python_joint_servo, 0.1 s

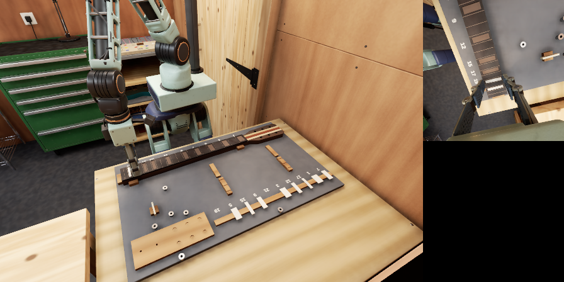R joints 58 27 19 121 -16 34 -114, 336 -270 66, 0 0 -100, 100 -6 0, 51. Torso joints 397. Base. Camera 879 -261 561, -69 35 -64, 46 89 -1
arm.servo_j([1.011, 0.473, 0.335, 2.111, -0.271, 0.595, -1.995])
arm.gripper.move(0.051)
torso.move(0.397)
base.move(0.000, 0.000, 0.000)

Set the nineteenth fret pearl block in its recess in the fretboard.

arm.servo_j([0.986, 0.433, 0.355, 2.112, -0.250, 0.636, -1.970])
arm.gripper.move(0.054)
